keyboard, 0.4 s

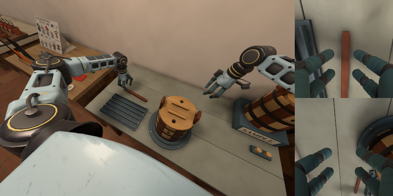R 331 409 328, -18 98 11, -50 0 -87, 36, tips 18 -26 131, 19 26 131, -19 26 131, -19 -25 131. L -159 558 505, 0 100 -1, 55 1 84, 29, tips 18 23 131, 19 -23 131, -19 -23 131, -19 23 131. Base. Head 28 55. Camera 634, 0 82 57, 100 0 0

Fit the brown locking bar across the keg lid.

L> a3 f3 w3
